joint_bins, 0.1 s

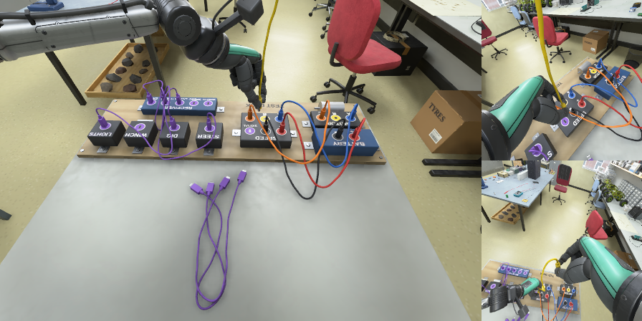R joints 135 19 -63 55 78 -101 57, 569 -86 521, 9 37 -92, 98 -20 1, 0, tips 14 36 125, 16 57 126, 7 45 64, -10 43 57, -22 42 51. L joints 109 35 -96 96 89 -46 47, 557 -40 125, -17 -37 -91, -90 43 0, 0, tips 15 -35 124, 17 -56 125, 7 -44 69, -9 -40 61, -21 -39 55. Torso joints 197. Base. Head 0 40. Camera 163 0 398, 64 0 -77, 0 -100 0

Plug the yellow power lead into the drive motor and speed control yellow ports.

126 130 128 131 128 128 129 0 128 128 128 128 128 128 128 128 128 128 128 128 128 128 128 127 126 128 125 129 128 127 1 128 129 128 128 128 128 128 128 127 128 128 127 128 128 128 128 128 128 128 128 128
